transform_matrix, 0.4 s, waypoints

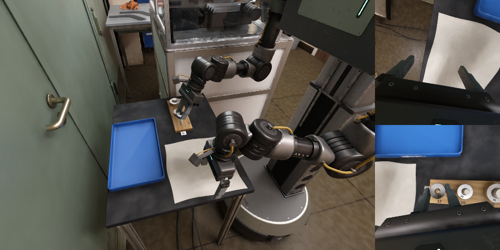R 497 -159 79, 46 11 -88, 22 -98 0, 37. L 477 157 69, 15 0 -99, 0 -100 0, 110. Base. Camera 627 432 594, -19 -70 -69, -97 26 0
right matrix: 0.858 0.222 0.463 0.497 0.193 -0.975 0.109 -0.159 0.476 -0.004 -0.880 0.079; gripper: 0.037
left matrix: 0.989 0.001 0.149 0.477 0.001 -1.000 0.000 0.157 0.149 0.000 -0.989 0.069; gripper: 0.110
base: 0.000 0.000 0.000

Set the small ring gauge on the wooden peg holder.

right matrix: 0.857 0.217 0.467 0.494 0.188 -0.976 0.107 -0.161 0.479 -0.004 -0.878 0.067; gripper: 0.029
left matrix: 0.990 0.001 0.144 0.477 0.001 -1.000 -0.003 0.156 0.144 0.003 -0.990 0.068
